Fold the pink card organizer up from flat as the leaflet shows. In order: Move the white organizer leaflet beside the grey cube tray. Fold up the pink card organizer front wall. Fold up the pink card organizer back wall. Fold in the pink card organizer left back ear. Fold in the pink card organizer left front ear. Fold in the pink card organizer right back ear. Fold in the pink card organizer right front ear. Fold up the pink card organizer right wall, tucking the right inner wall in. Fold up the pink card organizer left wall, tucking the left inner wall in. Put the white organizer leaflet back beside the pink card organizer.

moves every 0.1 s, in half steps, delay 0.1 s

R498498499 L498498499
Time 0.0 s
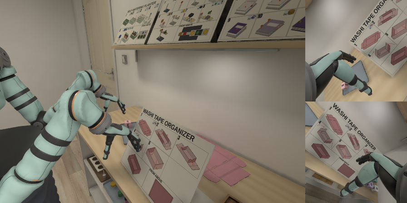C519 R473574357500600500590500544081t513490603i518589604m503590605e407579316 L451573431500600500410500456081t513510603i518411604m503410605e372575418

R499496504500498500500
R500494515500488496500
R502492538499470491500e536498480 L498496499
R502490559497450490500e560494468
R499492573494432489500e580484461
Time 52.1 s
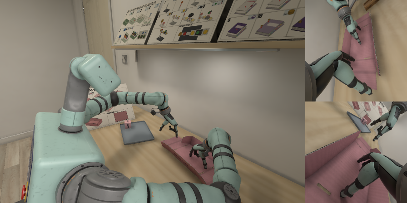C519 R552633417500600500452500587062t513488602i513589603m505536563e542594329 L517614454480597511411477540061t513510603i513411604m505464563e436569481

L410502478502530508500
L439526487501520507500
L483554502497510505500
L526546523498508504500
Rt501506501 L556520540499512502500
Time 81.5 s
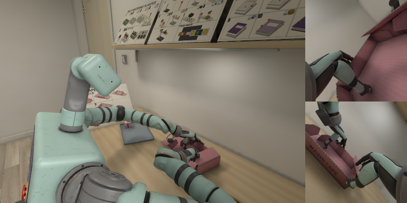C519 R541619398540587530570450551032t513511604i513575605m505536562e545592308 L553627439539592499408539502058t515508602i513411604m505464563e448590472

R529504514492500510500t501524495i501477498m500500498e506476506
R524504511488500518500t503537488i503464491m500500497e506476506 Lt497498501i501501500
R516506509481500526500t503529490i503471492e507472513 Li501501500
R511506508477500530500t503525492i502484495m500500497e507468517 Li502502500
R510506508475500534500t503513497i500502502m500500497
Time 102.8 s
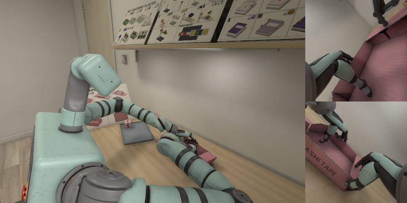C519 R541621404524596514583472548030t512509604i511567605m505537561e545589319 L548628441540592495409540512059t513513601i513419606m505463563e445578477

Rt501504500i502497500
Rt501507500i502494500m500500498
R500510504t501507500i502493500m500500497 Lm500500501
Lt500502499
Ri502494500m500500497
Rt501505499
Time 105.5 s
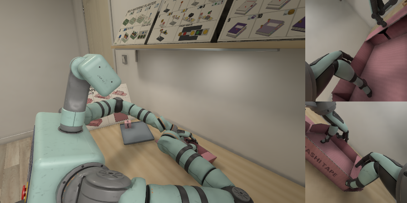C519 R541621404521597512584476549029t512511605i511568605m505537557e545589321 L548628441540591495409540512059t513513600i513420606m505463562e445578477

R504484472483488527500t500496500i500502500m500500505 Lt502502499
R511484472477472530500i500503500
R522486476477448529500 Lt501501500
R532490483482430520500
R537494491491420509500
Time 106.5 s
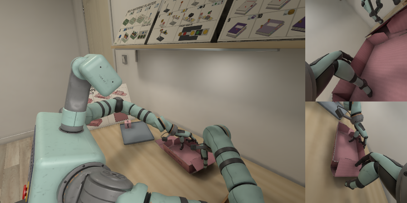C519 R553617397499600498504502600033t513508605i513571606m505537562e545587303 L548628441540592495409540512059t514513600i513420606m505463562e445578477

R531516506546430512500i500501499
R522518505551448519500
R509516505550470521500 Lt502501499
R501512503536488517500
R499506502516496509500
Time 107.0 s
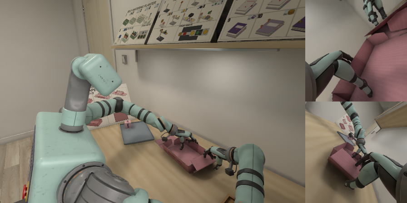C519 R560620399479591537456458579033t513508605i513571605m505537562e540604308 L548628442540592496409540512059t514514600i513421606m505464562e445578477

R496502503i500499501
R496500503500500500500 Lm500499500
hold
hold
hold
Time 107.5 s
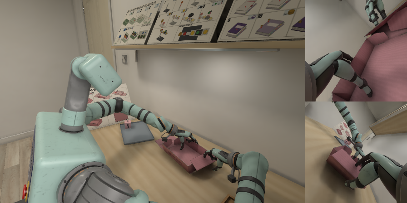C519 R560621399475587543457450575033t513508605i513571605m505537562e539606309 L548628442540591496409541512059t515514600i513421606m505463562e444578477

Ri500499500
Lm501500501
hold
hold
hold
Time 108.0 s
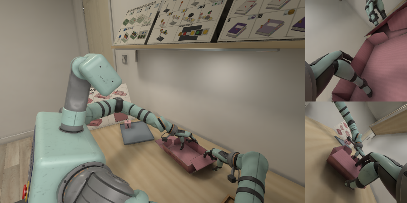C519 R560621399475587543457450575033t513508605i512571605m505537562e539606309 L548628441540591496409541512059t514514599i513421606m506463562e445578477

Ri500498500 Lm500500501
Ri501498500
Li502506501
hold
hold
Ri500499500 Lm500500501
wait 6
Lm499500500
hold
Re510480494
Re519460485
Ri500499500e520450484 Li500505501
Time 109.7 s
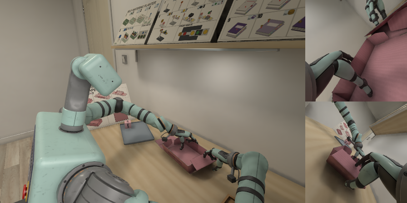C519 R560621399475587543457450575033t513508605i513571605m505537562e540605308 L548628442540591496409541512059t515514600i514421606m504464562e444578477

Re520448488
Re517448493
Re515450497 Li500506501
Re513458500 Lm501500500
Lt501502500
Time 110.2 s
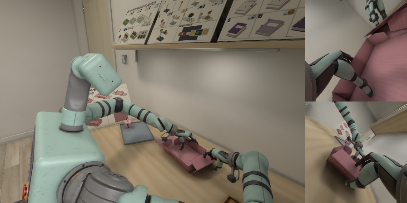C519 R560621399475587543457450575033t513508605i513570605m505537562e544590304 L548628442540591495409541512059t515513600i514420606m504464562e444578477

Li500506501
Lt501501500
Lt501501500
hold
hold
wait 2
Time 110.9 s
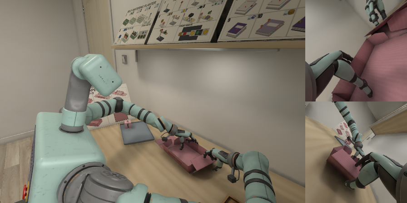C519 R560621399475587543457450575033t513508605i513570605m505537562e545588303 L548628441540592496409540512059t514514600i513420606m505464562e445578477

hold
hold
Ri499500500
hold
Ri500501500
hold
Lm501500501
hold
Lm500500501
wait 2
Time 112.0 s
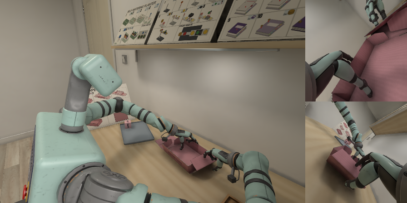C519 R560621399475587543457450575033t513508605i512571605m505537562e545588303 L548628441540592496409540512059t514514600i513420606m506464563e445578477

hold
hold
hold
Li502506501
Ri501499500
hold
hold
Lm500499500
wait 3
Lt502501499i501506501m500500501
Ri499500500
Rt500501500i499499500
R493500501507500504500t500505500i500495500
R486498501518500510500i500495500
R485496503521500512500t500504500i500495500 Li500506501
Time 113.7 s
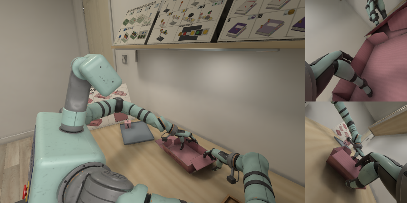C519 R559621399473584546458446573029t513510605i513568605m505537562e545589303 L548628442540591496409540512059t515514600i513421606m505463562e445578477

R490496506518500510500t500504500i500495500 Lm501500501
R493496508514500508500t500504500i500496500
R494492511514500508500t500504500i500497500 Lm500501501
R492492514511500506500t500507499i501493499m500500499e489534519
R490492518505500503500t501519495i502481495m500500497e491526520
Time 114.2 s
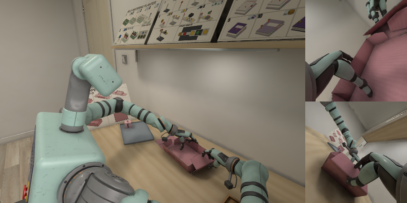C519 R557619401467574558462433564021t513515605i513562605m505537562e542599302 L548628441540591496409540512059t514514600i513420606m506463563e445578477

R488492518504500502500t502524493i503476492e494516519
R488494518t501513496i501488496m500500497e497512519 Li501506501
R489498517498500499500t499486503i498516504m500500502e499508518
R490498518493500496500e500504516 Lt501501500m500500499
R493498512491500495500t499484504 Li502506501m500499499
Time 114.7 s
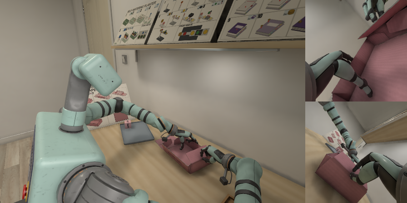C519 R554618406466573559463432563006t513526603i513552603m505537560e540603306 L548628442540591496409541512059t515514600i513421606m505464563e445578477

Rt500493501i500506501m500500501
Rt500499500i500503501
L499498502500500500500i501505501
hold
Li500504501m501500501
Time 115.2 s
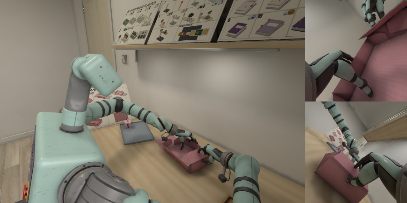C519 R554618407467575557462434565020t513517604i513563606m505537562e541603307 L548628442540592496409540512059t515514600i514423606m505463562e445578477

L496500498
hold
Ri500499499
Rt500501500 Li500502500
Ri500499500 Li499501500
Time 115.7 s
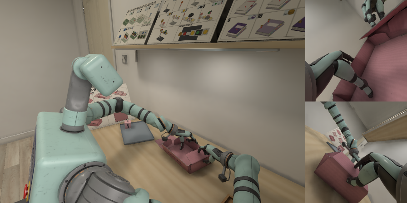C519 R554618407467575557462434565021t513516604i513562605m505537562e541603307 L548627442540591496409540512059t515515599i514423607m506463562e444578477

Lt499500500i499500500
hold
Rt500502500i500499500 Lm499501501
Li500500499
R497498501496500498500 L498504499t501500500i500499500
R495500504482500490500e504490514 L496510498
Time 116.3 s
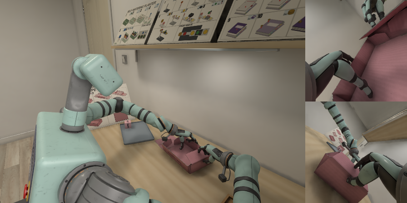C519 R554618407467575557462434565020t513517605i513562606m505537562e541603307 L548628442540591496409540512059t514515599i513422606m505464563e444578477

R492504510468502483500 L496518500497500501500
R491508513460502478500 L496518500
R492512511455500473500 Lm500500499
R494514511452500471500t500499500 Lt501501500
R497514510451500473500
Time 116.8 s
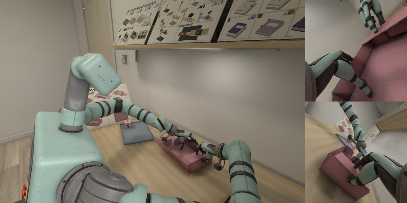C519 R552621408481593532453463580019t513518605i513562605m505537562e544593311 L548628441541591495409541512060t514514600i513419606m505463563e444578477

R497514510454500475500i500499500 Li501501500
R496512507462500477500 Lm500501499
R498504504480500487500
hold
R501500498498500499500
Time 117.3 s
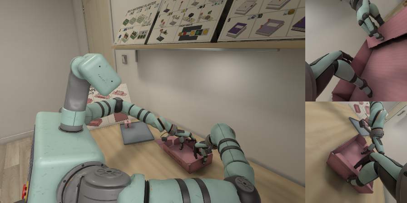C519 R552624409502600498450503587019t513517605i513561605m505537562e546581321 L548628442540591495409541512060t514514600i513419606m505463563e444578477

Ri500499499
hold
Li500501500
R500498500 Lm501502498
Li500502500
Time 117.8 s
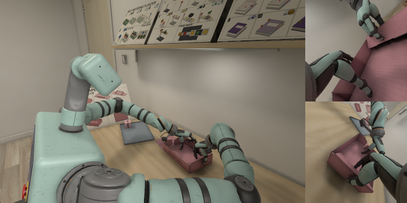C519 R552625409502600497450504587019t513517605i513562605m505537562e546581321 L548628442540591495409541512060t514514600i513420606m505463563e444578477

Ri500499501
Li501502501
Lt502501500
Ri500498500
Lm500502499
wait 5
Li501502500
Ri500498499 Li500501500m500501499
hold
hold
hold
